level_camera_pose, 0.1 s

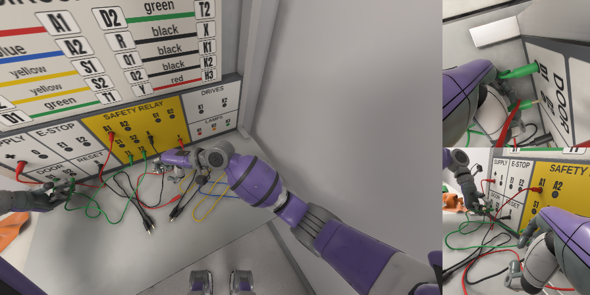R -189 447 226, -51 84 -21, -80 -37 46, 11, tips 17 28 107, 17 66 108, 6 43 74, -10 40 66. L -508 484 217, 63 33 70, 31 -94 16, 0, tips 17 -35 106, 20 -57 108, 6 -45 63, -10 -44 55. Base. Head 0 52. Camera 1362, 0 79 62, 100 0 0
R453612307449584479420463546011t500500500i500500500m500500500r500500500 L373621304563533570531406516000t500500500i500500500m500500500r500500500 B500500500 E500500

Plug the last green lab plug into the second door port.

Lt501490495i501510494
